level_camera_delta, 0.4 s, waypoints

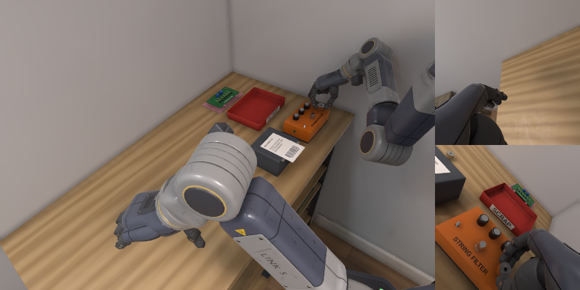R 320 621 784, 0 100 0, -89 1 45, 18, tips 15 30 125, 24 63 125, 6 64 125, -10 41 59, -21 41 53. L -123 420 214, 0 100 0, 96 0 -28, 96, tips 15 12 123, 21 -106 124, 4 -106 125, -13 -107 122, -28 -104 102. Base. Camera 697, -6 71 70, 100 9 0

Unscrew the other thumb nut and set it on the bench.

R500500500501517500503t500498500i500502500m500502500r500500500l500500499 L500500500500500500500 B500500500
